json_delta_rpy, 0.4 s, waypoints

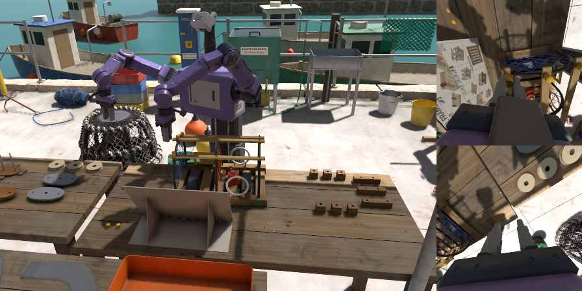R 488 -349 346, 0 0 -100, 0 -100 0, 34. L 506 34 323, 1 0 -100, -100 -9 -1, 17. Base. Camera 1629 978 1033, -76 -46 -46, -50 86 -2

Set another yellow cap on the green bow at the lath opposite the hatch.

{"right": {"rotation": {"roll": 0.0, "pitch": 0.0, "yaw": -0.6}, "grip": 0.35}, "left": {"position": {"x": -0.1, "y": 0.1, "z": -0.7}, "rotation": {"roll": 0.3, "pitch": 0.2, "yaw": 0.4}, "grip": 0.00}, "base": {"forward": 2.9, "left": 0.1, "turn_left": 3.7}}
